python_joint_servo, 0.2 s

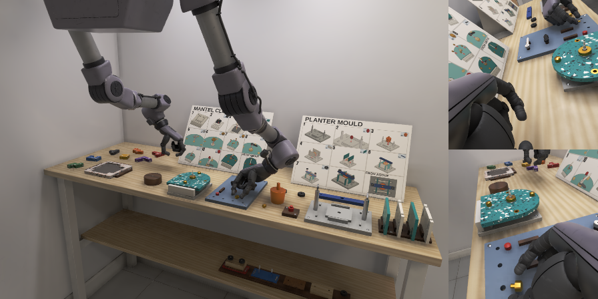R joints 13 14 46 57 -86 -67, 296 -263 31, -60 25 -77, 51 85 -12, 13, tips 15 27 124, 22 66 126, 5 44 74, -11 40 66, -27 37 59. L joints 14 -6 66 30 -76 -69, 437 109 75, -19 -3 -98, -39 92 4, 14, tips 15 -26 108, 23 -66 109, 5 -44 74, -11 -40 66, -27 -38 59. Torso joints 790. Base. Camera -694 -642 511, 88 39 -28, 41 -91 2
right.servo_j([0.234, 0.248, 0.808, 1.002, -1.505, -1.169])
right.gripper.move(0.013)
right.move_thumb(0.015, 0.027, 0.124)
right.move_index(0.022, 0.066, 0.126)
right.move_middle(0.005, 0.044, 0.074)
right.move_ring(-0.011, 0.040, 0.066)
right.move_little(-0.027, 0.037, 0.059)
left.servo_j([0.248, -0.113, 1.146, 0.526, -1.321, -1.198])
left.gripper.move(0.014)
left.move_thumb(0.015, -0.026, 0.108)
left.move_index(0.023, -0.066, 0.109)
left.move_middle(0.005, -0.044, 0.074)
left.move_ring(-0.011, -0.040, 0.066)
left.move_little(-0.027, -0.038, 0.059)
torso.move(0.790)
base.move(0.000, 0.000, 0.000)

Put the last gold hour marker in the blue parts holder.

right.servo_j([0.275, 0.239, 0.717, 0.996, -1.476, -1.211])
right.gripper.move(0.014)
right.move_index(0.022, 0.067, 0.126)
right.move_middle(0.005, 0.044, 0.073)
right.move_little(-0.027, 0.038, 0.059)
left.move_index(0.022, -0.067, 0.109)
left.move_ring(-0.012, -0.040, 0.066)
